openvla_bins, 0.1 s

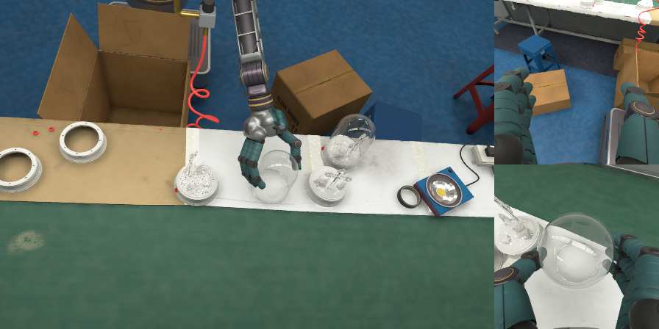R 100 26 1447, 22 92 32, -88 32 -34, 141, tips 0 -86 232, 37 77 235, 0 83 235, -37 80 234. L 169 -1022 2014, 17 98 7, -93 18 -32, 202, tips 0 120 232, 37 -117 234, 0 -117 234, -37 -117 234. Camera 2091, 16 -49 -86

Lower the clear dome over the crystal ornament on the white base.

126 125 120 127 131 133 159 128 128 128 128 128 128 128 128 128 128 128 128 128 128 128 128 128 128 255 128 128 128 128 128 128 128 128 128 128 128 128
